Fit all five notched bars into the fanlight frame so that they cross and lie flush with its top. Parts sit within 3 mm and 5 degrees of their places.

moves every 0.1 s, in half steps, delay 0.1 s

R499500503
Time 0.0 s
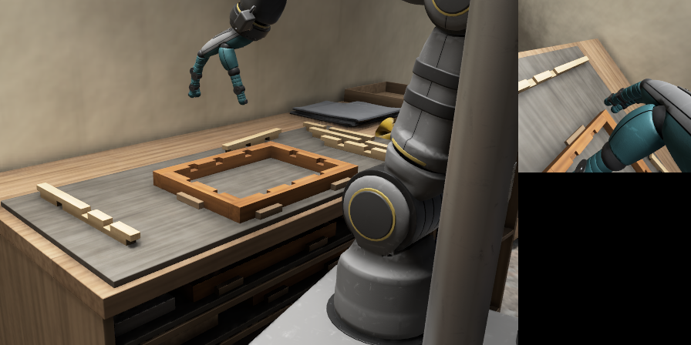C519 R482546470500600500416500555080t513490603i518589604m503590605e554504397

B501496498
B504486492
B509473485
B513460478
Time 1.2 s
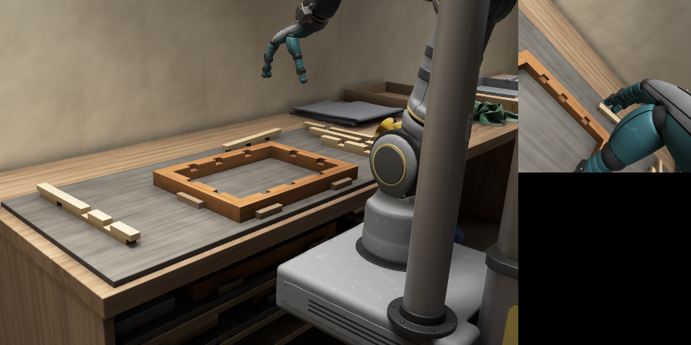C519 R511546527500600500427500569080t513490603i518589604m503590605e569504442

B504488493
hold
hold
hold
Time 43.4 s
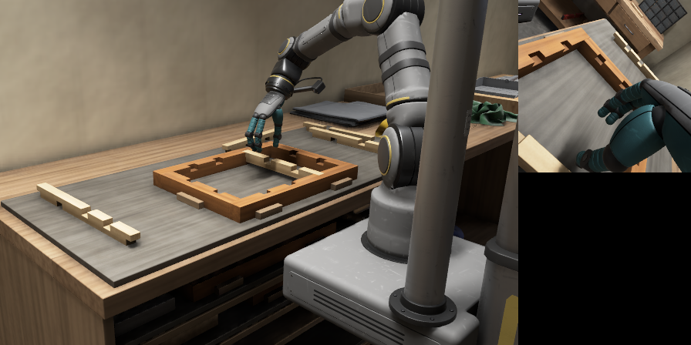C519 R501586536501600496433498426045t513510605i517568606m503569605e555513497

R384498418
R384500418503500501500
R383500416
R383500416
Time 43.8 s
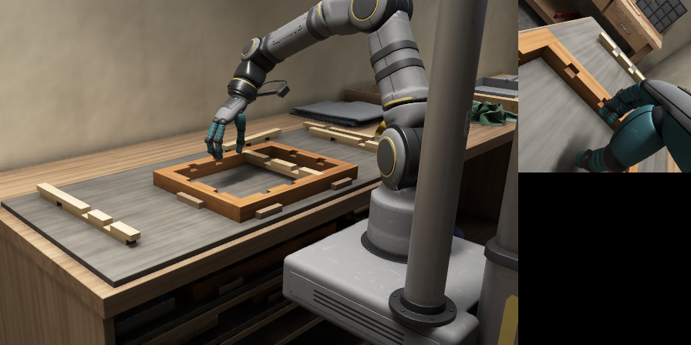C519 R481586522501600497432498427045t513510605i517568606m503569605e549512494

R383498416
R382498419501502502500
R382500419
R382500419503502501500
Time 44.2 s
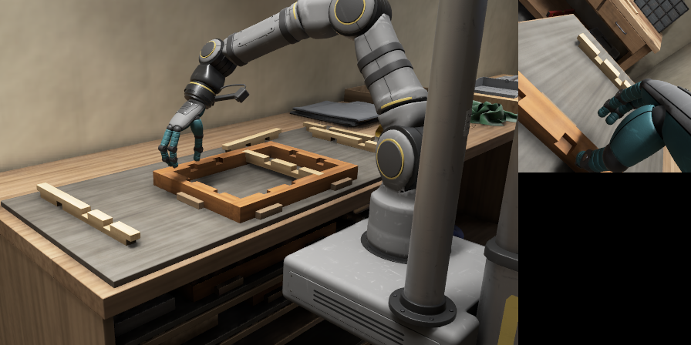C519 R460586507501600498432499427045t513510605i517568606m503569605e540515494

R384500418
R384498418
R387502421
R393508426
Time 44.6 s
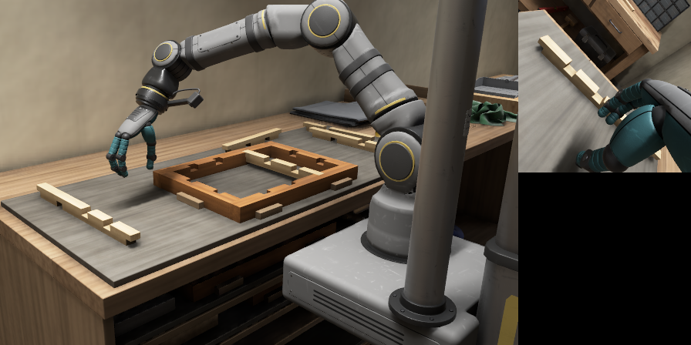C519 R439586492501600499432500427045t513510605i517568606m503569605e527521492

R413518440503500501500
R433526456
R460526476
R479520488
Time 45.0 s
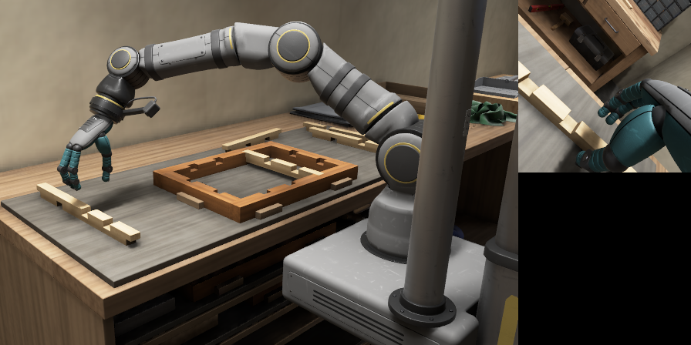C519 R423588481501600499432500427045t513510605i517568606m503569605e514532487

R495512498
hold
hold
hold
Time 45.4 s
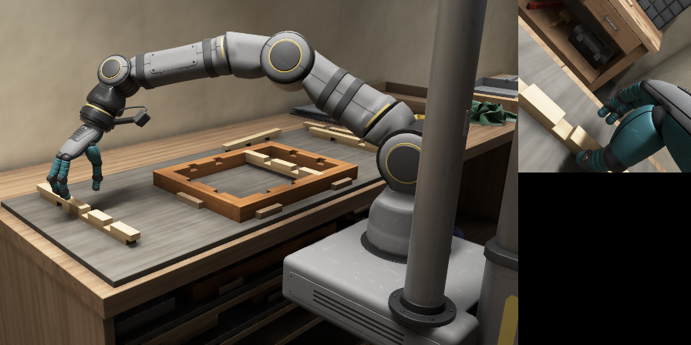C519 R419591478501600500432500427045t513510605i517568606m503569605e511534486

R501498502
hold
R501504502t500504500i500496500m500496500
R502520499501502502500t500505500i500495500m500495500
R503536497t500506500m500495500
R503542497t500505500i500494500m500495500
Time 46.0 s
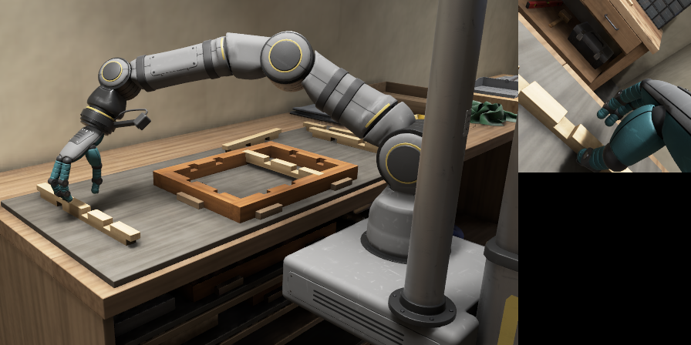C519 R419593478500600500431500427038t513513605i517565606m503565605e511535486

R502538499t500505500i500493500m500495500
R503528501t499505500i501493500m500495500
R501518502t499505500i501493500m500495500
Rt500505500i500493500m500495500
